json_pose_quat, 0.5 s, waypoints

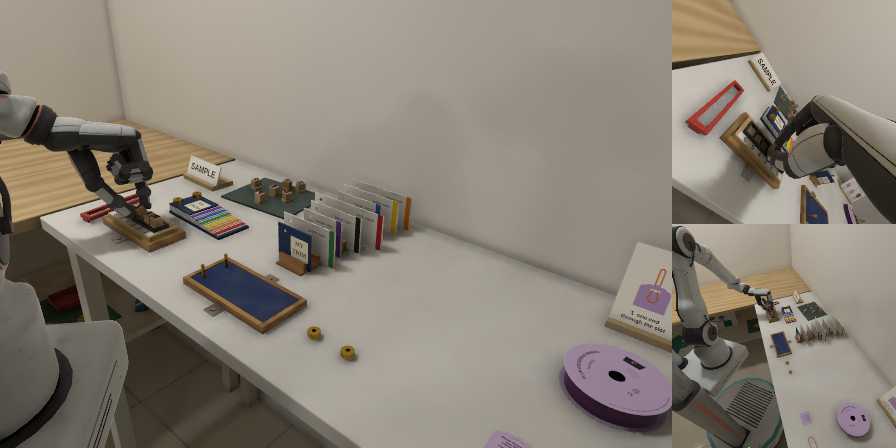R 541 -63 65, -13 -40 -91, 70 -68 20, 0, tips 32 49 177, 31 82 180, 8 57 91, -14 53 84, -30 53 77. Base. Camera -332 -272 444, 88 -17 -44, -17 -98 4
{"arm": {"position": [0.541, -0.063, 0.065], "rotation": [0.167, 0.906, 0.363, -0.138], "gripper": 0.000, "thumb": [0.032, 0.049, 0.177], "index": [0.031, 0.082, 0.180], "middle": [0.008, 0.057, 0.091], "ring": [-0.014, 0.053, 0.084], "little": [-0.030, 0.053, 0.077]}, "base": [0.000, 0.000, 0.000]}

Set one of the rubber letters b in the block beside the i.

{"arm": {"position": [0.538, -0.074, 0.058], "rotation": [0.060, 0.922, 0.374, -0.082], "gripper": 0.001, "thumb": [0.029, 0.052, 0.177], "index": [0.030, 0.075, 0.178], "ring": [-0.014, 0.053, 0.083], "little": [-0.029, 0.053, 0.077]}}
